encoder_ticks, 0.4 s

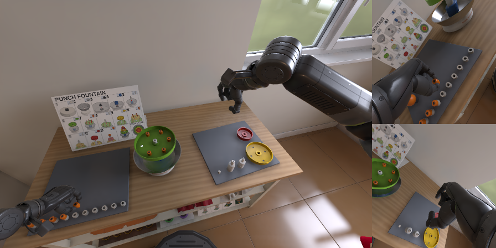R joints 80 45 -62 113 65 -85 43, 473 -137 1132, 0 0 -100, 94 34 1, 25, tips 16 19 106, 16 75 108, 6 44 75, -10 41 66, -21 39 59. L joints -47 43 29 119 60 -47 -16, 247 424 831, 0 0 -100, -97 23 0, 3, tips 15 -34 124, 15 -61 125, 7 -44 67, -10 -41 59, -21 -40 53. Torso joints 366. Base. Head 0 46. Camera 71 1 1459, 69 0 -72, 0 -100 0
2960,2556,1341,3339,2790,1082,2540,25,16,19,106,16,75,108,6,44,75,-10,41,66,-21,39,59,1512,2540,2377,3404,2730,1512,1863,3,15,-34,124,15,-61,125,7,-44,67,-10,-41,59,-21,-40,53,366,0,0,2048,2048,2569

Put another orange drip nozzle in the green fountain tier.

2960,2556,1341,3339,2790,1082,2540,25,17,19,106,16,75,108,6,43,75,-10,41,66,-21,39,59,1739,2550,2236,3510,2521,1314,2158,0,16,-44,122,17,-52,123,7,-44,64,-10,-42,57,-22,-41,52,366,0,0,2048,2048,2569
